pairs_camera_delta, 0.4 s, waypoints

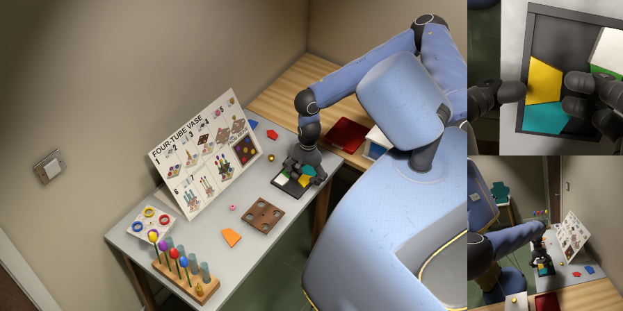R 264 84 1822, 5 66 75, -83 -40 40, 38, tips 0 -31 159, 15 29 160, -15 29 161. Base. Camera 1460, -5 -66 -75

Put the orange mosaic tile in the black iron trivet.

position x=+0 y=-5 z=-6 rotation rx=+0.0 ry=+0.1 rz=+0.0 thumb thumb_x=+0 thumb_y=+0 thumb_z=+0 index index_x=+0 index_y=+0 index_z=+0 middle middle_x=+0 middle_y=+0 middle_z=+0 | base forward=+0 left=+0 turn_left=+0.0
